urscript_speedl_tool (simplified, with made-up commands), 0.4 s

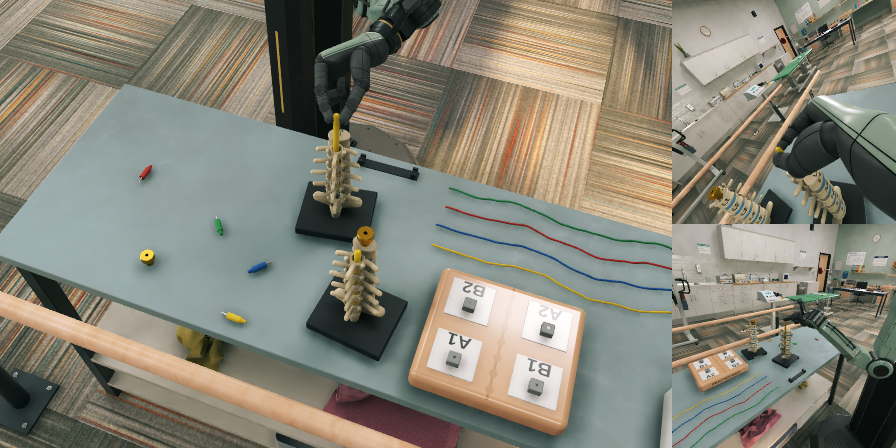R 5 797 817, -10 40 -91, -99 2 11, 0, tips 20 43 148, 22 67 150, 8 54 76, -13 52 67. Base. Camera 1097, 0 81 59, 100 -1 0

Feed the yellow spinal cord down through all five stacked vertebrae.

speedl(in_tool([-0.079, 0.003, 0.036, 0.00, 0.00, 0.00]), a=5)
rq_move(255)
set_thumb([0.000, 0.000, 0.000])
set_index([0.000, 0.000, 0.000])
set_middle([0.000, 0.000, 0.000])
set_ring([0.000, 0.000, 0.000])
set_base([0.000, 0.000, 0.000])
